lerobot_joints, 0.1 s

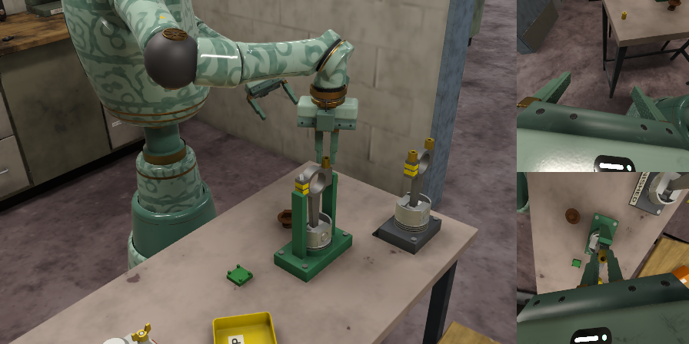R joints 53 72 -62 101 107 -100 162, 403 -430 1033, 0 -1 -100, 97 -24 0, 15. L joints -7 43 -32 103 84 -28 118, 345 169 875, 47 -67 -57, -87 -44 -20, 110. Torso joints 469. Base. Camera 255 -1341 1555, 1 86 -52, 100 -3 -4
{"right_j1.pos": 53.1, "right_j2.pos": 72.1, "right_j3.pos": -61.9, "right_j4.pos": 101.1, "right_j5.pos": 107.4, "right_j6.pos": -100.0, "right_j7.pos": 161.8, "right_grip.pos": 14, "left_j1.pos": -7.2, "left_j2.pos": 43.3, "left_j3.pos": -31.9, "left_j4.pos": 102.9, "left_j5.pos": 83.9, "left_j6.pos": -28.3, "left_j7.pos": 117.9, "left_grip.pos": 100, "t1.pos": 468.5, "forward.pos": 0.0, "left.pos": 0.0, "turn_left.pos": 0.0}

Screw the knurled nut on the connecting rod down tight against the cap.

{"right_j1.pos": 52.9, "right_j2.pos": 72.3, "right_j3.pos": -61.6, "right_j4.pos": 101.3, "right_j5.pos": 107.8, "right_j6.pos": -100.5, "right_j7.pos": 157.8, "right_grip.pos": 0, "left_j1.pos": -7.2, "left_j2.pos": 43.3, "left_j3.pos": -31.9, "left_j4.pos": 102.9, "left_j5.pos": 83.9, "left_j6.pos": -28.3, "left_j7.pos": 117.8, "left_grip.pos": 100, "t1.pos": 468.5, "forward.pos": 0.0, "left.pos": -0.1, "turn_left.pos": 0.0}
